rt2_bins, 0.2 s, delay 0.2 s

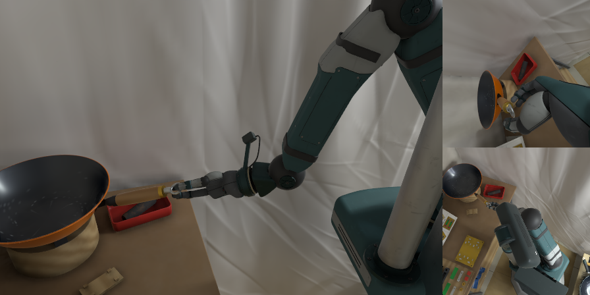R 167 542 1002, -23 97 7, 64 21 -74, 35, tips 15 22 124, 23 72 125, 6 72 125. Base. Camera -425 505 1468, 85 -8 -52, -9 -100 1

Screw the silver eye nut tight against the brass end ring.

0 128 128 129 107 51 160 162 128 128 128 128 128 128 128 128 128 128 128 128
